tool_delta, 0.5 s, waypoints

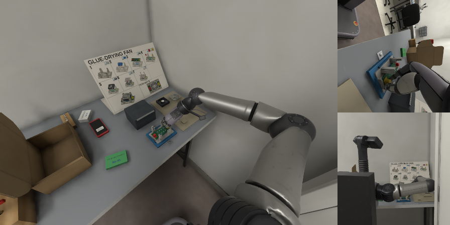R -5 472 399, -31 89 34, -74 0 -67, 4, tips 12 28 106, 13 51 107, 5 37 56, -8 35 51. Base. Head -27 44. Camera 512, 0 70 72, 100 0 0

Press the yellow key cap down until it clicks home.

R494504489500500500506t501496499i500504499m500499505r500499504 B500500500
